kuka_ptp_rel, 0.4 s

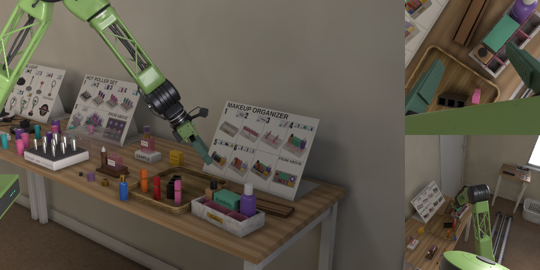R joints -1 29 116 76 2 101, 873 28 189, 57 4 -82, 9 -100 1, 104. Torso joints 552. Base. Camera 832 -1494 745, 2 95 -31, 100 -2 0

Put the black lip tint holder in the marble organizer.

PTP_REL {A1 -7.99, A2 -1.06, A3 7.26, A4 -4.80, A5 -10.46, A6 21.89}
